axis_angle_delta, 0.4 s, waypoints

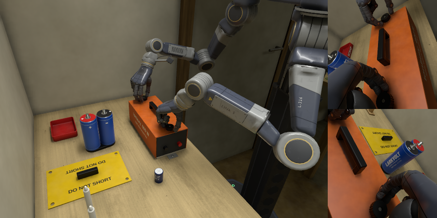R 501 -184 124, 0 0 -100, 63 78 0, 36, tips 15 21 124, 24 72 125, 7 72 125, -10 41 63, -21 39 58. L 421 60 124, 0 1 -100, -65 76 1, 35, tips 15 -21 124, 24 -71 125, 6 -72 125, -10 -40 64, -22 -39 58. Base. Camera 563 734 611, -15 -85 -51, -99 16 3

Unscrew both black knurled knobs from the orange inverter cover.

right position: -0.1 0.2 0.0; rotation: -0.01 0.00 -1.00 52.5; gripper: 3.6; thumb: 0.0 0.0 0.0; index: 0.0 0.0 0.0; middle: -0.1 0.0 0.0; ring: 0.0 0.0 0.3; little: 0.0 0.0 0.2
left position: 0.0 0.2 0.1; rotation: 0.00 0.01 -1.00 52.7; gripper: 3.6; thumb: 0.0 0.0 0.0; middle: 0.0 0.0 0.0; ring: 0.0 0.0 0.2; little: 0.0 0.0 0.2
base: 0.0 0.0 0.0
